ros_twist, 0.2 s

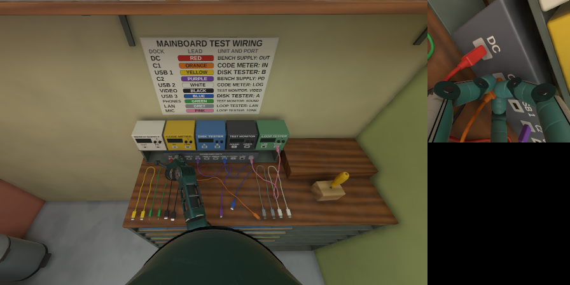R 608 183 58, 83 5 -55, 33 -84 42, 3, tips 0 -12 152, 2 1 146, -13 8 151. Base. Head 0 50. Camera 107 0 807, 64 0 -77, 0 -100 0

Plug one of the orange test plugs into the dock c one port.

twist: {linear: {x: 0.000, y: 0.000, z: 0.000}, angular: {x: 0.00, y: 0.00, z: 0.00}}
gripper: {position: 0.000}
thumb: {thumb_x: 0.000, thumb_y: -0.014, thumb_z: 0.008}
index: {index_x: 0.000, index_y: 0.000, index_z: 0.000}
middle: {middle_x: -0.023, middle_y: 0.008, middle_z: 0.013}
cmd_vel: {linear: {x: 0.000, y: 0.000}, angular: {z: 0.00}}
head: {pan: 0.00, tilt: 0.00}
